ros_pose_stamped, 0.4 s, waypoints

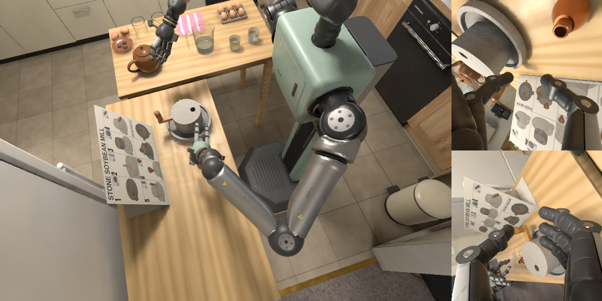R 562 -412 253, 65 45 -61, -33 -56 -76, 33, tips 0 -26 145, 23 24 147, 0 24 147, -23 25 146. L 503 18 135, 22 -61 -76, 55 72 -42, 36, tips 0 28 145, 23 -100 131, 0 -26 147, -23 -102 129. Base. Camera 460 474 1065, -8 -40 -91, -96 28 -4
right_pose: {position: {x: 0.5622, y: -0.4115, z: 0.2527}, orientation: {x: -0.845, y: 0.303, z: -0.254, w: 0.360}}
right_gripper: {position: 0.0327}
right_thumb: {thumb_x: 0.0000, thumb_y: -0.0261, thumb_z: 0.1447}
right_index: {index_x: 0.0230, index_y: 0.0244, index_z: 0.1465}
right_middle: {middle_x: 0.0000, middle_y: 0.0242, middle_z: 0.1466}
right_ring: {ring_x: -0.0230, ring_y: 0.0246, ring_z: 0.1464}
left_pose: {position: {x: 0.5034, y: 0.0180, z: 0.1349}, orientation: {x: 0.239, y: 0.907, z: -0.286, w: 0.197}}
left_gripper: {position: 0.0361}
left_thumb: {thumb_x: 0.0000, thumb_y: 0.0282, thumb_z: 0.1450}
left_index: {index_x: 0.0230, index_y: -0.1001, index_z: 0.1314}
left_middle: {middle_x: 0.0000, middle_y: -0.0257, middle_z: 0.1466}
left_ring: {ring_x: -0.0230, ring_y: -0.1021, ring_z: 0.1293}
base: {forward: 0.0000, left: 0.0000, turn_left: 0.000}

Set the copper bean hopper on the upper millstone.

right_pose: {position: {x: 0.5623, y: -0.4116, z: 0.2527}, orientation: {x: -0.845, y: 0.303, z: -0.254, w: 0.359}}
right_gripper: {position: 0.0329}
right_thumb: {thumb_x: 0.0000, thumb_y: -0.0262, thumb_z: 0.1447}
right_index: {index_x: 0.0230, index_y: 0.0239, index_z: 0.1465}
right_middle: {middle_x: 0.0000, middle_y: 0.0240, middle_z: 0.1465}
right_ring: {ring_x: -0.0230, ring_y: 0.0244, ring_z: 0.1469}
left_pose: {position: {x: 0.4873, y: 0.0382, z: 0.1245}, orientation: {x: 0.367, y: 0.862, z: -0.191, w: 0.292}}
left_gripper: {position: 0.0364}
left_thumb: {thumb_x: 0.0000, thumb_y: 0.0282, thumb_z: 0.1452}
left_index: {index_x: 0.0230, index_y: -0.1031, index_z: 0.1285}
left_middle: {middle_x: 0.0000, middle_y: -0.0260, middle_z: 0.1462}
left_ring: {ring_x: -0.0230, ring_y: -0.1022, ring_z: 0.1293}
base: {forward: -0.0001, left: -0.0001, turn_left: 0.000}
